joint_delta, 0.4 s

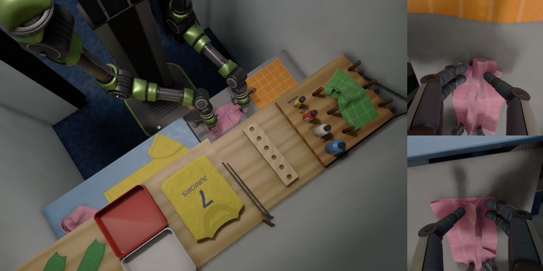R joints -51 7 71 142 57 67, 412 92 2, 0 -1 -100, -100 3 0, 36, tips 0 -27 146, 12 26 147, -12 26 147. L joints 13 -14 93 16 -41 155, 421 277 2, 0 0 -100, 100 -6 0, 30, tips 0 24 146, 12 -23 147, -12 -23 147. Torso joints 679. Base. Camera 664 -109 1376, -16 10 -98, 57 82 0

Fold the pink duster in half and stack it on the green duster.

R500501494498496503483t500508500i500490500m500490500 L499501496501503499483t500490500i500510500m500508500 B500500500
